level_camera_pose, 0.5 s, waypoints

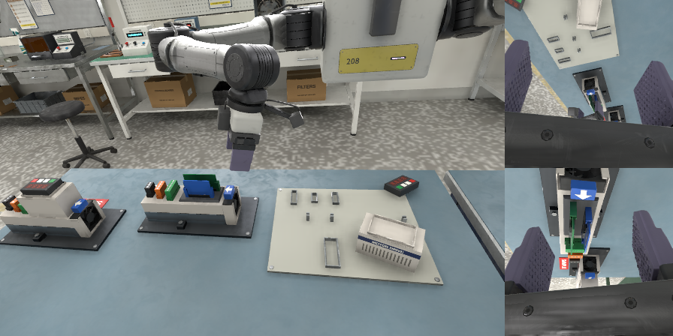R -63 298 470, -27 96 -4, 16 0 -99, 72. L 314 103 315, -8 100 -1, -56 -6 -82, 94. Base. Camera 476, -6 58 81, 99 11 0
R484575368473596496516500401072 L579526329492600499444494418094 B500500500

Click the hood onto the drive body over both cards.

R493576365452587489522500402072
